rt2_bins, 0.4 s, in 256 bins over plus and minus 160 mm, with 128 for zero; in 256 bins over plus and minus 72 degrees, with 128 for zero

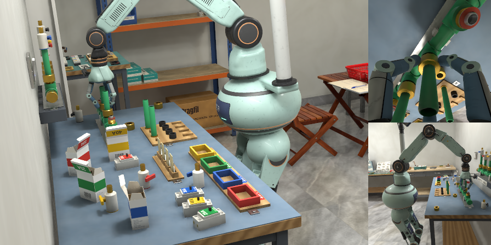R 549 -49 100, 1 0 -100, -99 -11 0, 34, tips 0 -26 146, 21 13 147, -20 13 146. Base. Camera 714 1767 574, -24 -92 -30, -96 27 -8

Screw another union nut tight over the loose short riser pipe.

0 128 128 128 128 128 187 178 128 122 129 135 132 130 122 132 129 128 128 128
